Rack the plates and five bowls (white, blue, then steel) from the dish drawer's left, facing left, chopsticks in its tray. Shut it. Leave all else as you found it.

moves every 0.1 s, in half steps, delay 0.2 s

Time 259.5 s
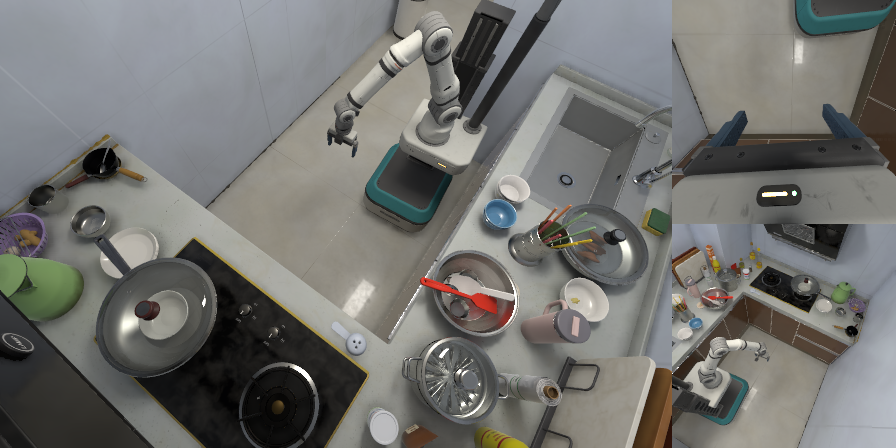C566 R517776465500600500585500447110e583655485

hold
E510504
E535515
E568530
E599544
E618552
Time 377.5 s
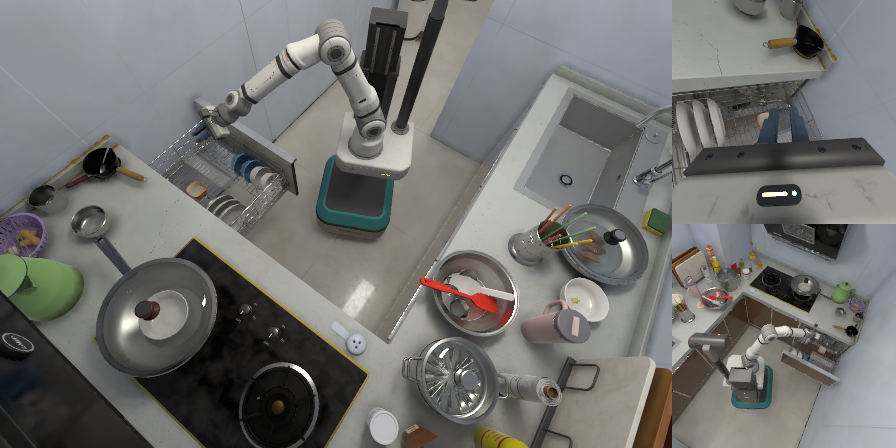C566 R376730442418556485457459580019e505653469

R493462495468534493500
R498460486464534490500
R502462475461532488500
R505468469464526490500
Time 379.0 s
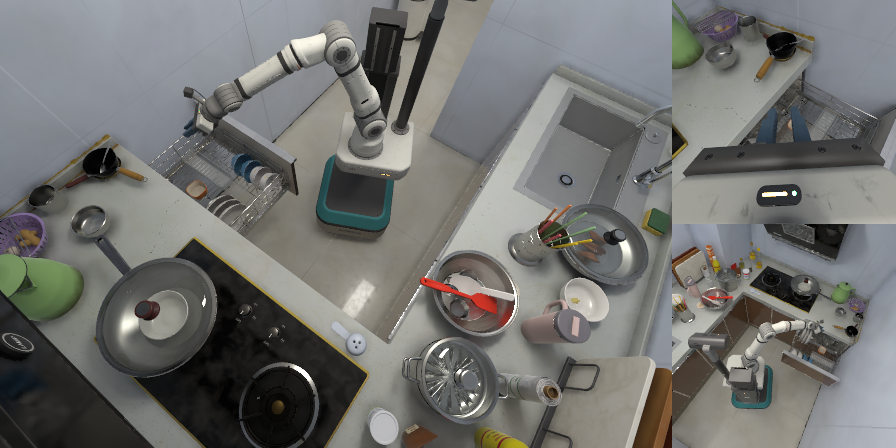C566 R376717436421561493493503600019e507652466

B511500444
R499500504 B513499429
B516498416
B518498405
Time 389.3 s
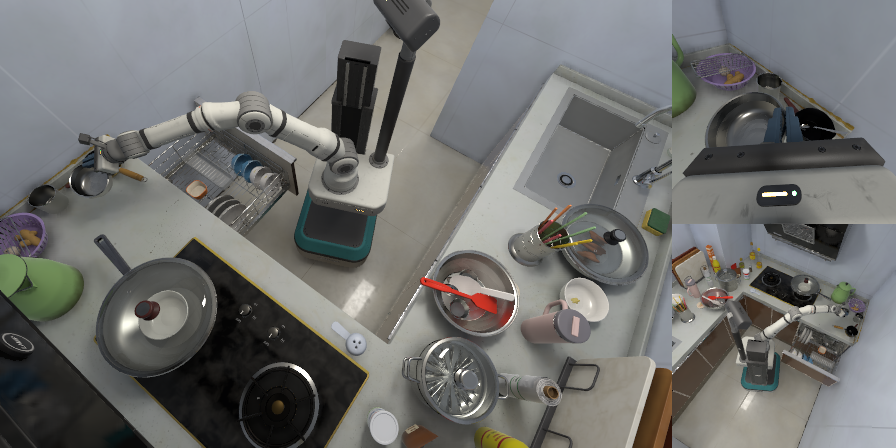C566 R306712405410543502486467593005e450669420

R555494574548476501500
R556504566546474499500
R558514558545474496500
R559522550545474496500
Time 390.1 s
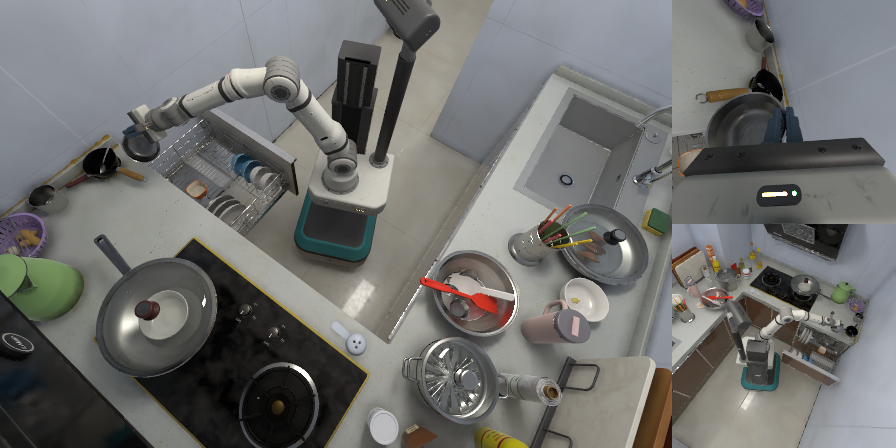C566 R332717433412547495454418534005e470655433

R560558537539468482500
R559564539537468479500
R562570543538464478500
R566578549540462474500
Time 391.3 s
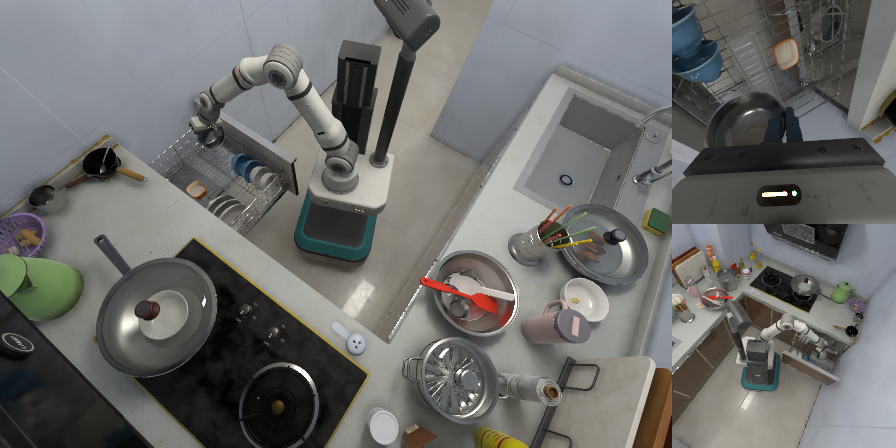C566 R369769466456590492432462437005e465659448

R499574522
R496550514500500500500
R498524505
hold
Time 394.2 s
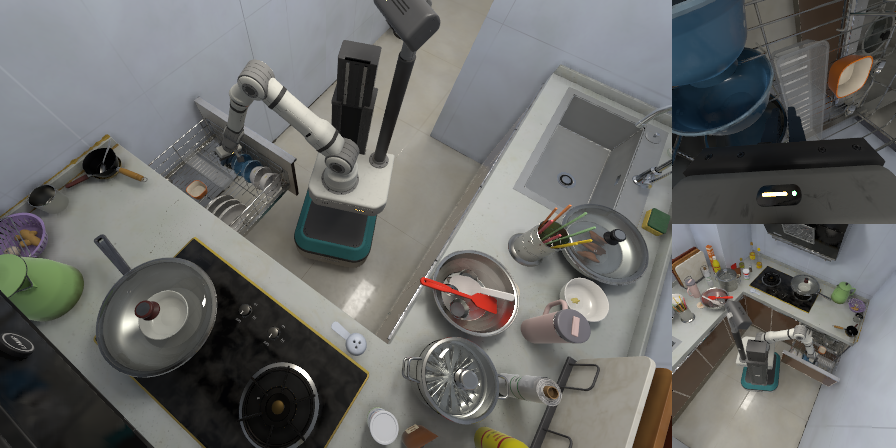C566 R376815470457590495435465432015e443680458

hold
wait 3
E507502
E525508
E554516
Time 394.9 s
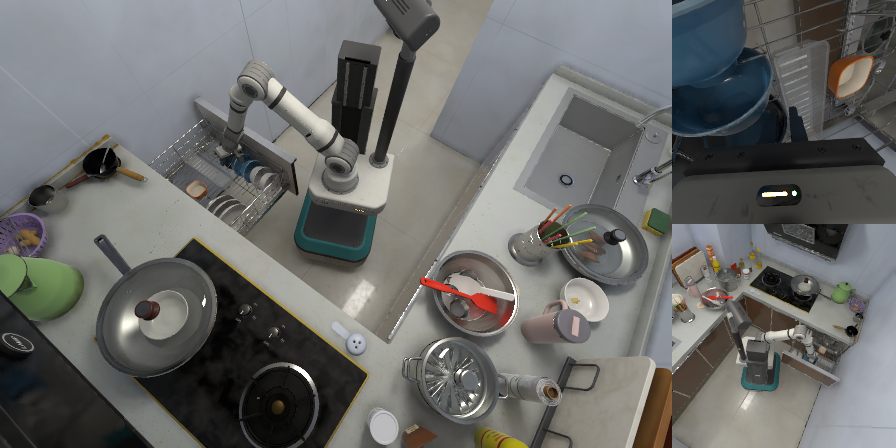C566 R376815470457590495435465432014e443680458

E587526
E616534
E639541
E653545
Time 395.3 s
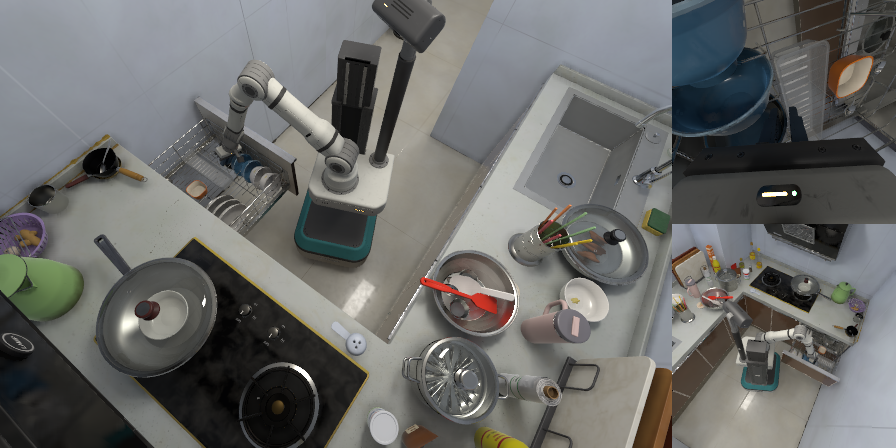C566 R376815470457590495435465432014e443680458

E658547
E652545
E636541
E612533
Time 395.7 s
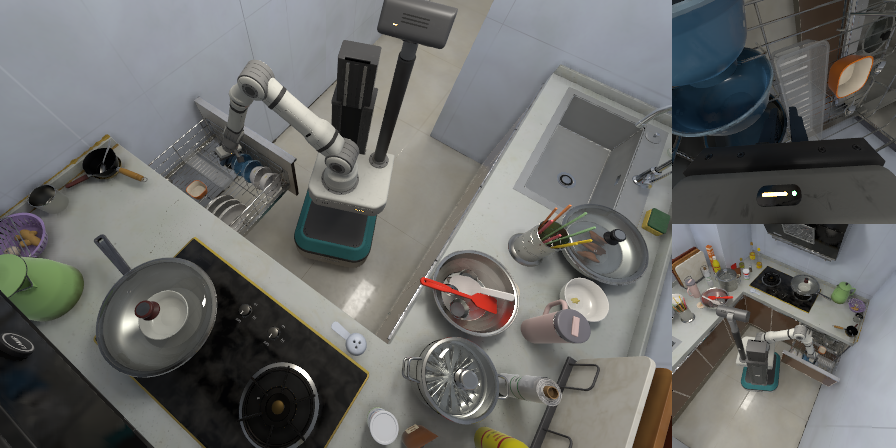C566 R376815470457590495435465432014e443680458

E581524
E547514
hold
hold
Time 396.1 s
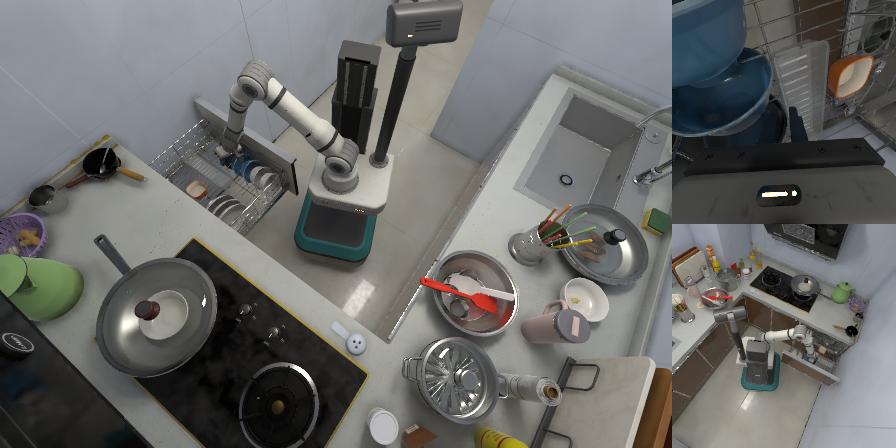C566 R376815470457590495435465432014e443680458

hold
hold
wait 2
R509484498
R518464496
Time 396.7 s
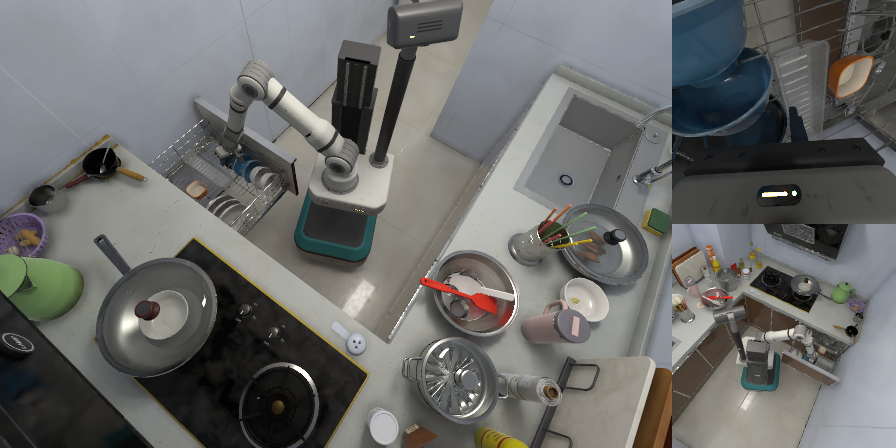C566 R376815470457590495435465432014e443680458

R526438496
R526422496
R518410488
R506406477498498499500
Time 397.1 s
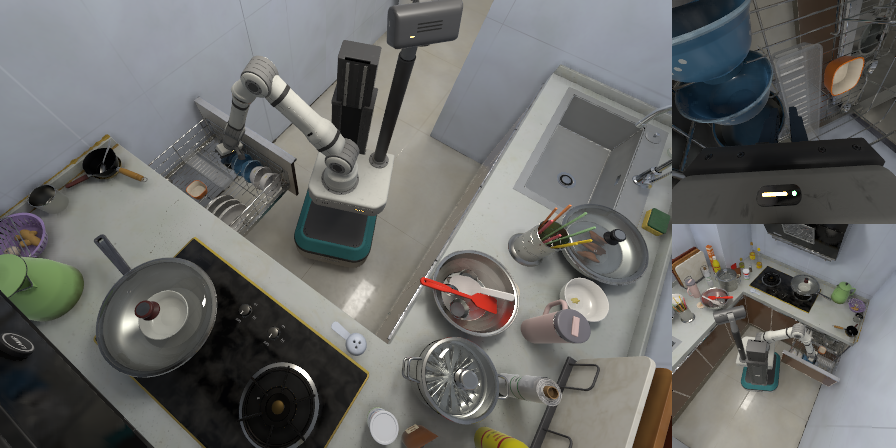C566 R380805470457590495435465432014e452670456

R501402465
R503396455
R511400428497498497500
R520412406493494496503
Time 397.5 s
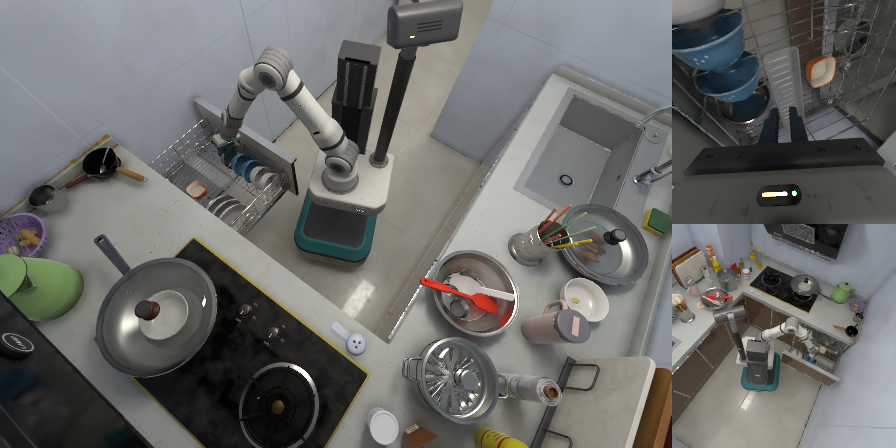C566 R381784464456590494436464432014e466658448

R532434386489492495500
R543454375485490494504
R552470371486488492500
R559478371486486492500
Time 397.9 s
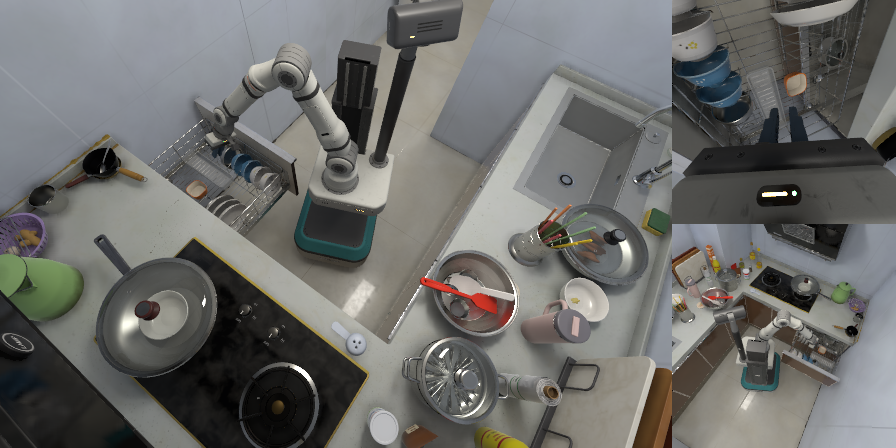C566 R387766440460590486438462431018e480650438

R566482373484486492500
R574484377484486490503
R579484380484486490500
R585486382485484488500
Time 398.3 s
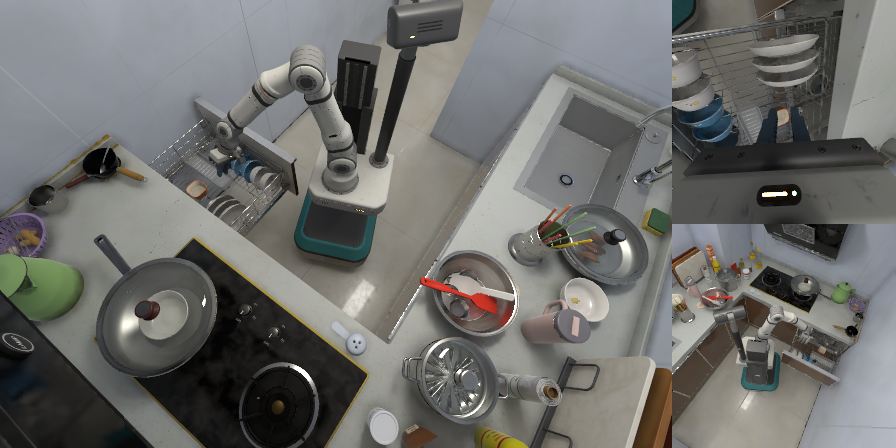C566 R399762416466591474442459430021e491647431

R590486387485484488500
R595486390485484486504
R602484396485484486500
R605484399486484484500
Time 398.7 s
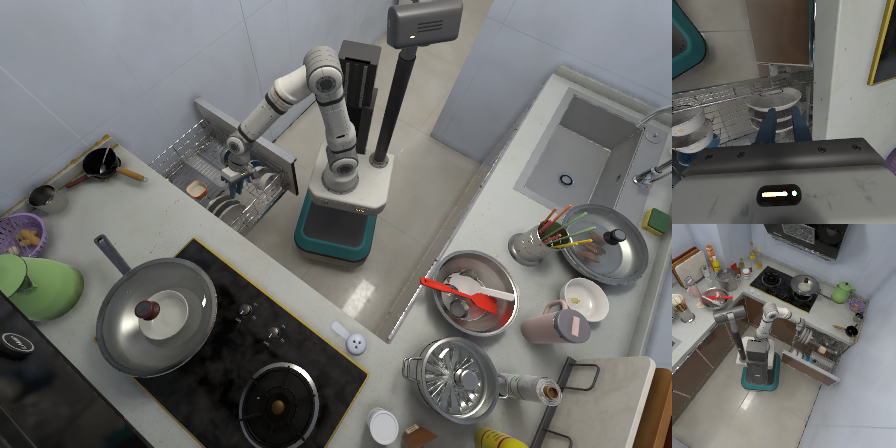C566 R420758388479590461447456428025e501645429

R610484405486484484500
R613484410486482482504
R617482415487482480500
R620482420487482480503
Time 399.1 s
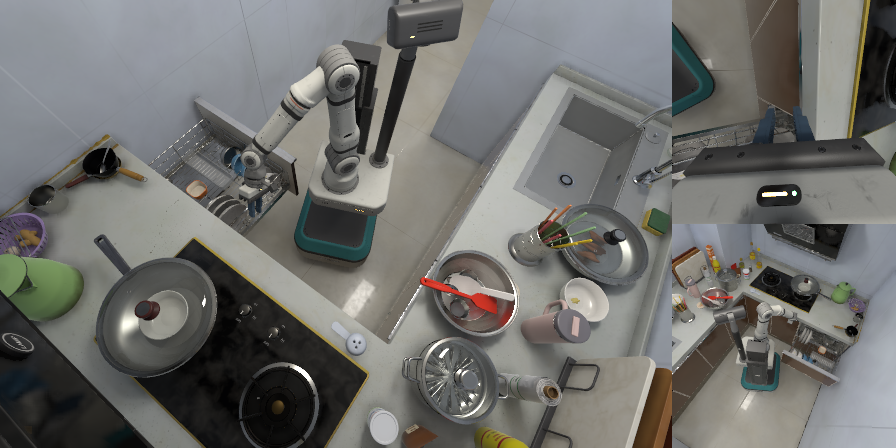C566 R443755368494587451451455426029e511644430

R625480425487480478500
R628478430489480479500
R627476434492480477500
R630472439492478475505
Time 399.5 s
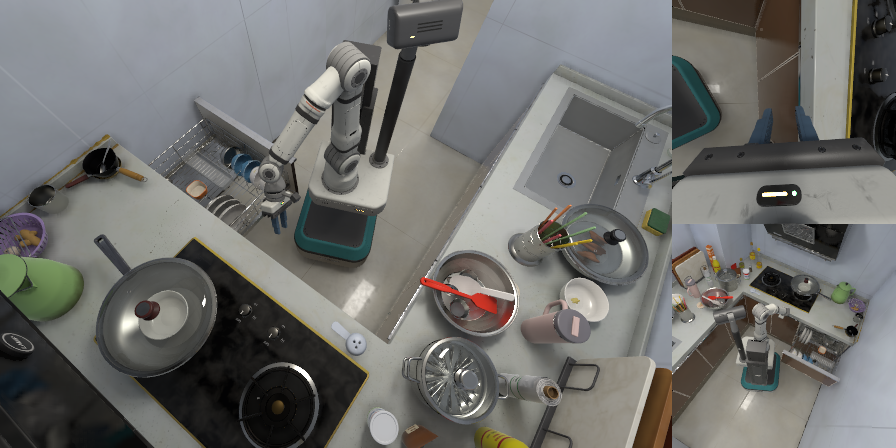C566 R466751353511583446454456423032e516644433

R633470444492478475500
R634468446492478475500
R635466451494478474500
R634464454497478472505
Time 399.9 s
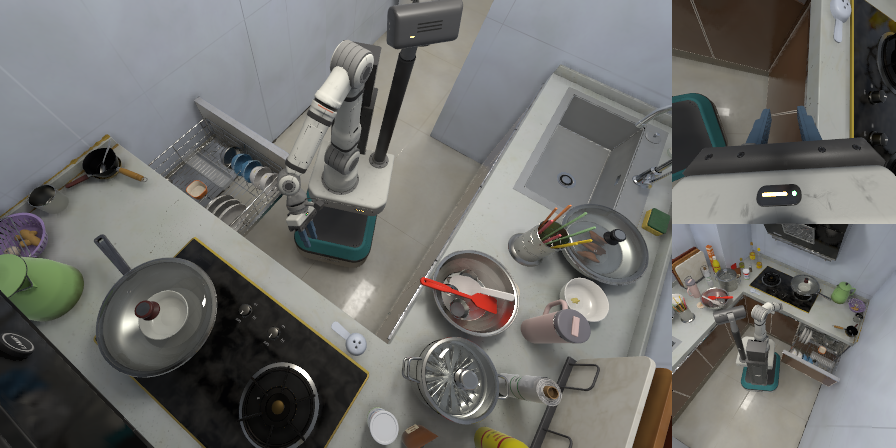C566 R495745341533577445459459418037e517644435

R636462461499476473500
R638462464500476475500
R637460468500478475500
R636458471503478474505
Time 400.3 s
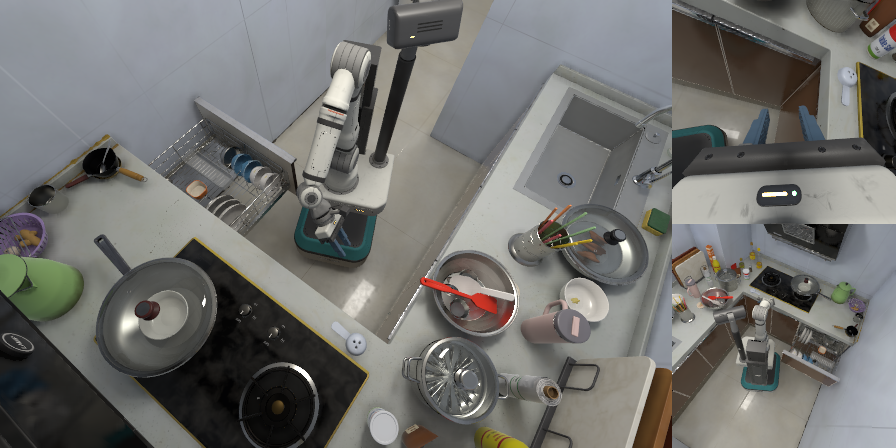C566 R527737331557568453467467412042e515644432

R635460475505478474500
R639460476504478476500
R639460483504478478500
R638462486506478479504
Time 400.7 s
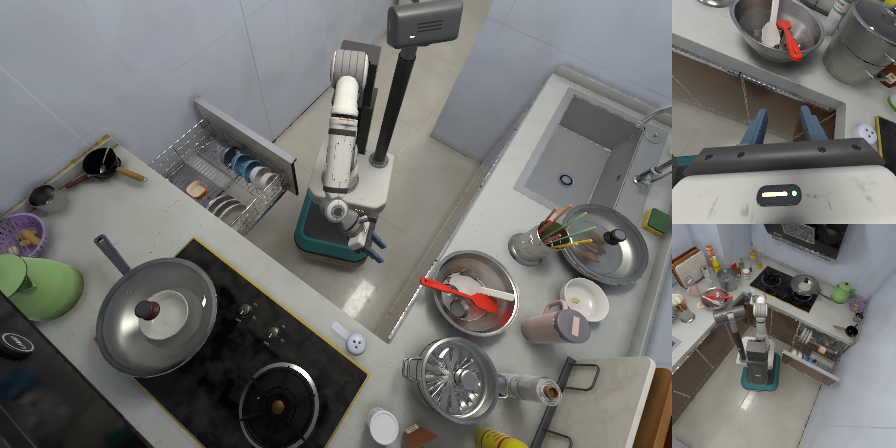C566 R553730326572559464476474407047e515644424

R637464490508478477500
R638466493508478479500
R639468499509480480500
R640470503509480480504
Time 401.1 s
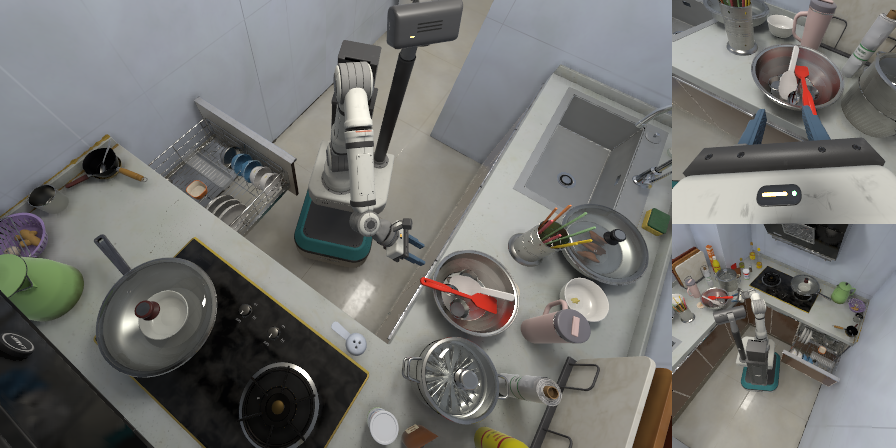C566 R583722324585549480488481403051e520645414

R641472508509480482500
R639474514510480484500
R639478520510480484500
R638482524510480484504
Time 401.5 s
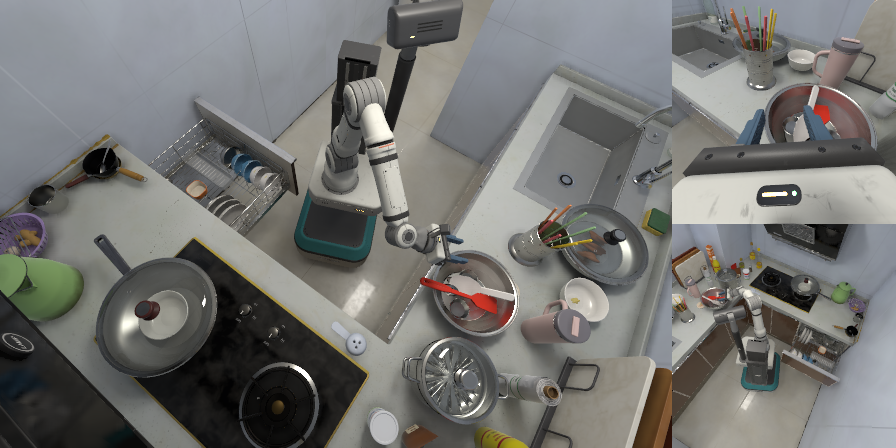C566 R613716326592539497501489401055e529649403

R637488530512482485500
R632490534512482487500
R621496534509486488500
R604504529506490491500
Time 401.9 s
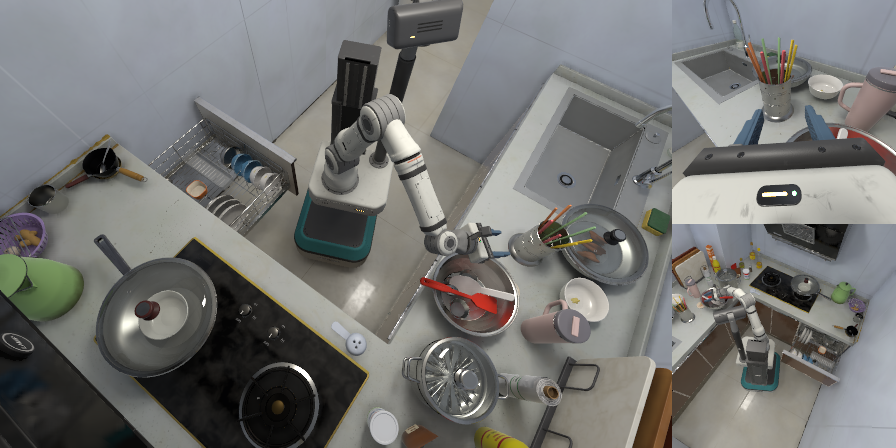C566 R645712333595529515517498401059e542655394

R575510520
R549510509
R524504502
R508502500501500498500
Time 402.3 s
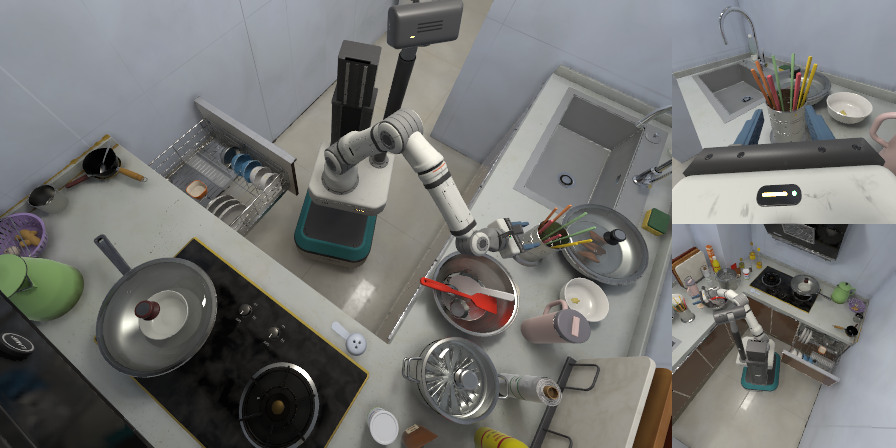C566 R662713338595525521521500402059e552660391

hold
hold
R512504501
R526508503500502500500
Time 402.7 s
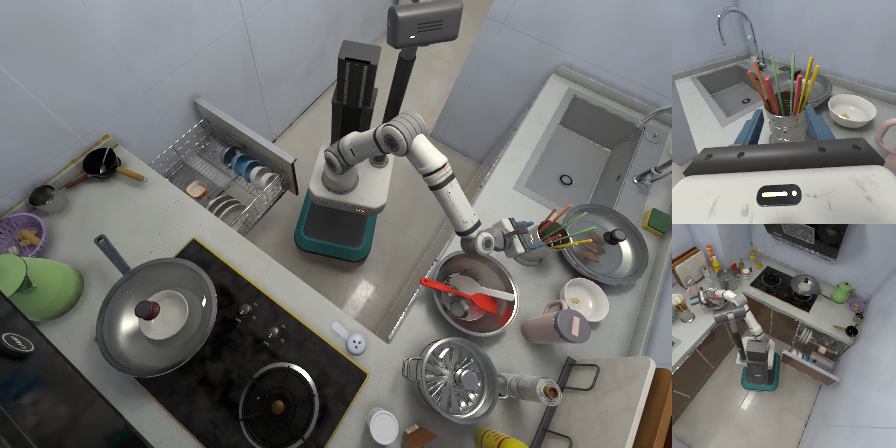C566 R664713338595524521521500402059e552661390

R538510506
R539510508
R537510508
R533508507
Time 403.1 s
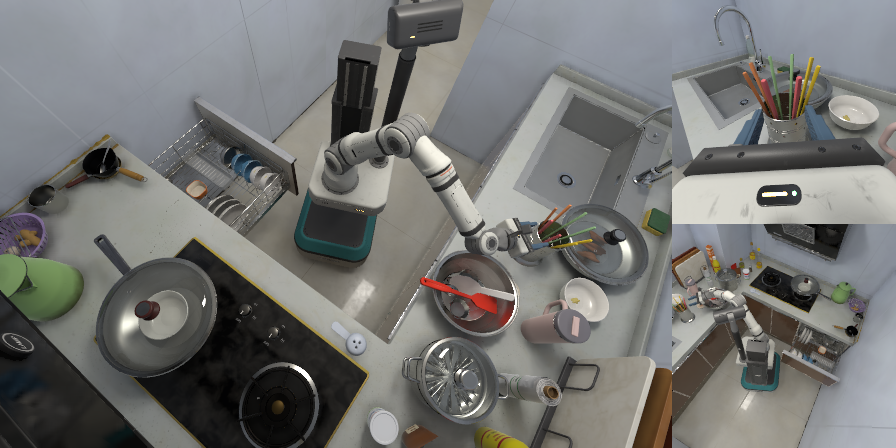C566 R670715339595524520521500402059e556663390

R527506507
R524506504
R512502501
hold
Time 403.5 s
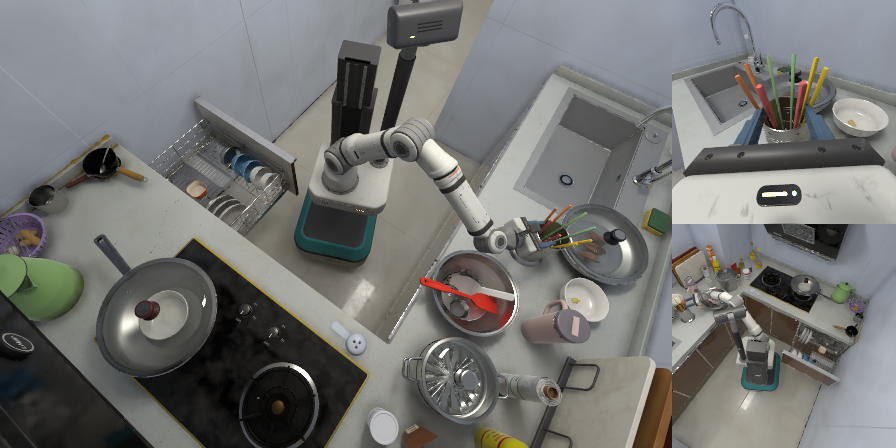C566 R677717340595524520521500402059e560665389

hold
R500500500500500500460
R500500500500500500460
R500500500500500500460
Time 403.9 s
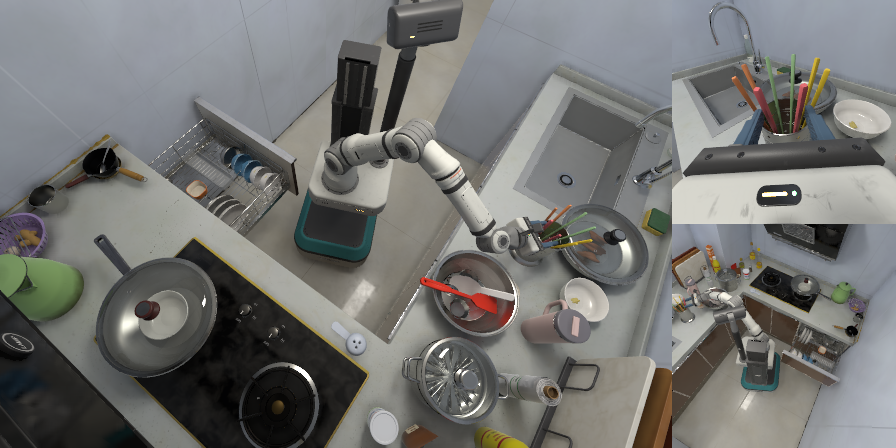C566 R678717340595524520521500402059e561665389

R499500502500500500460
R500500500500500500467
hold
R500500500
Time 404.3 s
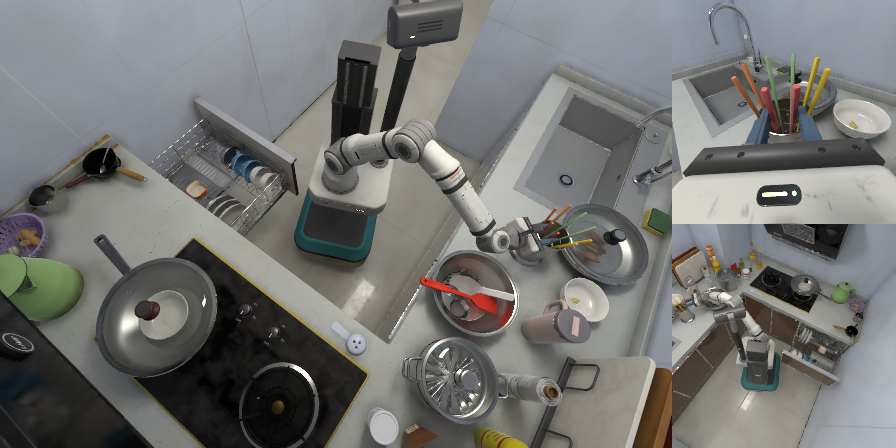C566 R678717340595524520521500402029e561665389

hold
hold
hold
hold
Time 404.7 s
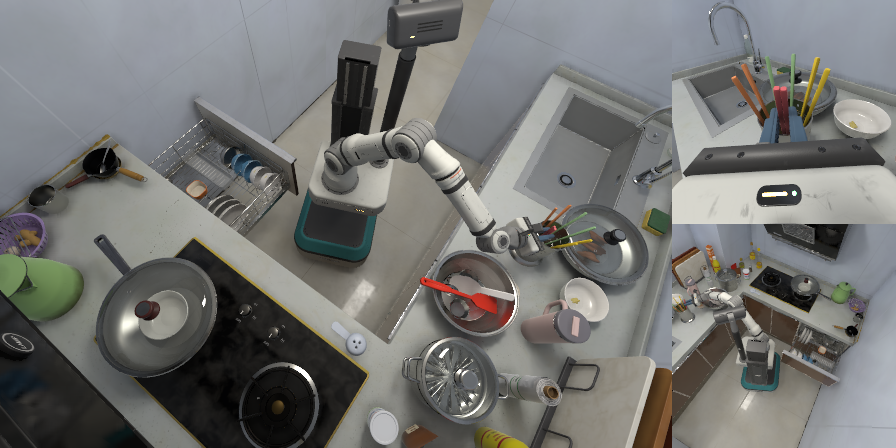C566 R678717340595524520521500402013e561665389

R500500500500500500506
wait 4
R498480499
R494458498
R490426499
R486402498
R482384497
